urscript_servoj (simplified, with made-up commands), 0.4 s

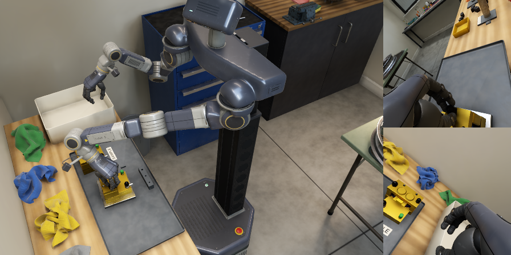R joints 82 44 -57 115 47 -93 3, 430 -367 238, 0 0 -100, 100 0 0, 29, tips 15 25 124, 24 69 125, 6 68 125, -10 40 66, -21 39 59. L joints -31 75 56 4 -73 -113 150, 526 34 122, -5 3 -100, 57 -82 -6, 9, tips 16 -35 124, 24 -60 126, 6 -58 125, -10 -43 56, -22 -42 51. Torso joints 646. Base. Camera 638 915 1272, -34 -62 -71, -88 48 0
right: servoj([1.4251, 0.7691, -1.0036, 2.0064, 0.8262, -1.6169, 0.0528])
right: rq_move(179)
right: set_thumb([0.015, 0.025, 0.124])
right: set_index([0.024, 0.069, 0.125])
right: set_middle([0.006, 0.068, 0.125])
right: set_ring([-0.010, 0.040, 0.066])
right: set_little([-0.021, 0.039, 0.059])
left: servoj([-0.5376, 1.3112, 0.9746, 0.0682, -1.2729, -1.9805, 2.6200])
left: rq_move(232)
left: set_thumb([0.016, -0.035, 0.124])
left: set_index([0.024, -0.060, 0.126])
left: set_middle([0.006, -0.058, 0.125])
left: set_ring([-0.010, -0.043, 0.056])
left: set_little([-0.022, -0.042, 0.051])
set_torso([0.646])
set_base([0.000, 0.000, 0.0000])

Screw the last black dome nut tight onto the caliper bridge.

right: servoj([1.4244, 0.7697, -1.0031, 2.0032, 0.8267, -1.6156, 0.0515])
right: rq_move(178)
right: set_thumb([0.015, 0.024, 0.124])
right: set_middle([0.006, 0.069, 0.125])
left: servoj([-0.5971, 1.2744, 0.9445, 0.1747, -1.2916, -1.9728, 2.4995])
left: rq_move(255)
left: set_thumb([0.018, -0.054, 0.117])
left: set_index([0.021, -0.045, 0.120])
left: set_middle([0.005, -0.050, 0.121])
left: set_ring([-0.010, -0.042, 0.056])
left: set_little([-0.021, -0.041, 0.051])
set_base([0.000, 0.000, -0.0002])
